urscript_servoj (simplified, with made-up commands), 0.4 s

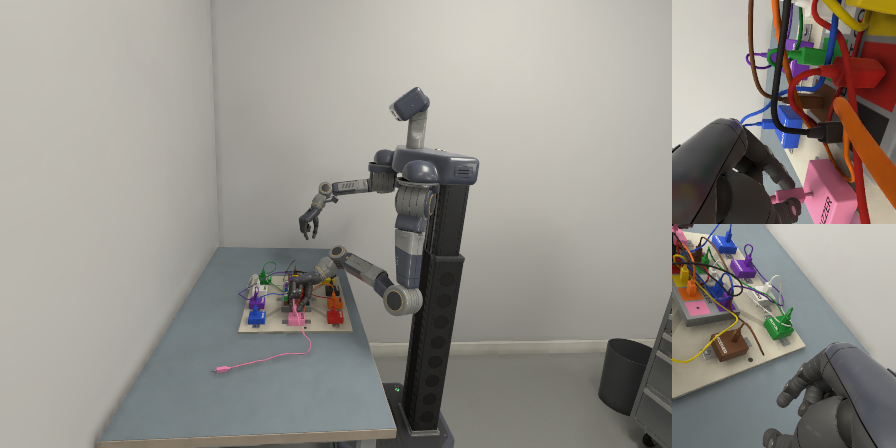R joints 103 77 -101 101 106 -57 -43, 364 -369 965, -8 12 -99, 82 57 0, 11, tips 15 29 124, 15 66 125, 6 43 74, -10 40 66, -22 39 60. L joints 54 13 -108 98 -43 -82 28, 431 115 862, 25 62 -74, -95 29 -8, 0, tips 14 -35 124, 16 -56 125, 6 -45 63, -10 -43 56, -22 -42 51. Torso joints 649. Base. Camera 442 1238 1485, -12 -96 -27, -99 11 5
right: servoj([1.7919, 1.3428, -1.7669, 1.7628, 1.8503, -0.9935, -0.7539])
right: rq_move(225)
right: set_thumb([0.015, 0.029, 0.124])
right: set_index([0.015, 0.066, 0.125])
right: set_middle([0.006, 0.043, 0.074])
right: set_ring([-0.010, 0.040, 0.066])
right: set_little([-0.022, 0.039, 0.060])
left: servoj([0.9390, 0.2271, -1.8876, 1.7104, -0.7555, -1.4370, 0.4864])
left: rq_move(254)
left: set_thumb([0.014, -0.035, 0.124])
left: set_index([0.016, -0.056, 0.125])
left: set_middle([0.006, -0.045, 0.063])
left: set_ring([-0.010, -0.043, 0.056])
left: set_little([-0.022, -0.042, 0.051])
set_torso([0.649])
set_base([0.000, 0.000, 0.0000])

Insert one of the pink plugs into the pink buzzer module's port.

right: servoj([1.7889, 1.3439, -1.7666, 1.7632, 1.8492, -0.9926, -0.7500])
right: set_thumb([0.015, 0.028, 0.124])
right: set_middle([0.007, 0.043, 0.074])
right: set_ring([-0.010, 0.041, 0.066])
left: servoj([0.9575, 0.2451, -1.9228, 1.6887, -0.7418, -1.4287, 0.5214])
left: set_thumb([0.019, -0.058, 0.115])
left: set_index([0.021, -0.033, 0.114])
left: set_little([-0.021, -0.042, 0.052])
set_base([0.000, 0.000, -0.0003])
